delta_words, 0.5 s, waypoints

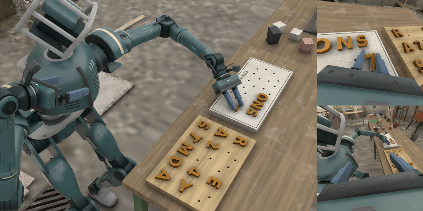R -248 646 757, 57 38 73, 82 -13 -56, 110. L 329 1000 1055, 43 56 -71, -85 -1 -52, 32. Base. Camera 1020, 0 69 72, 100 -1 0

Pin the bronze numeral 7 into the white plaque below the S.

R right 1 L right 1 down 3 near 1 tipaway 0 open 15 B500500500
